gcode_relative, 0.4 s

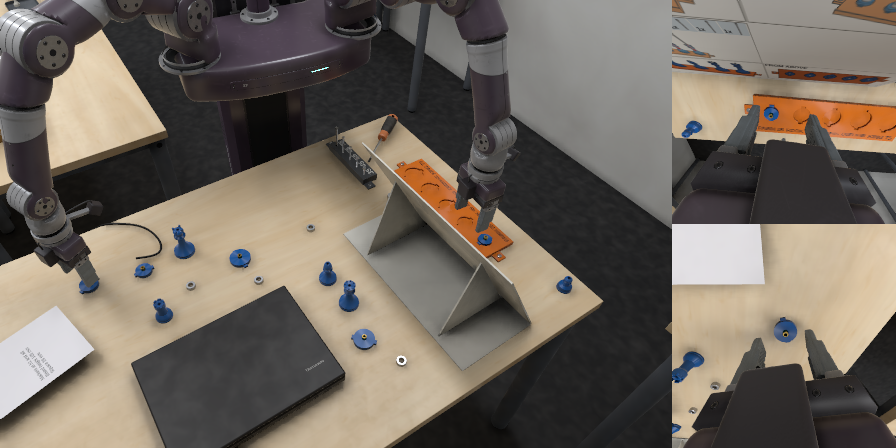R 290 -535 57, 0 1 -100, -81 -59 0, 58. L 492 297 102, 0 1 -100, -100 -7 0, 66. Base. Camera 1097 -284 942, -62 26 -75, 38 92 0

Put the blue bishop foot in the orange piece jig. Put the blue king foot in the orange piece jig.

T1 G91 G1 X0.4 Y0.1 Z-0.4
T2 G91 G1 X-23.2 Y-59.4 Z74.8 A0.0 B-0.2 C-6.1 S66.2
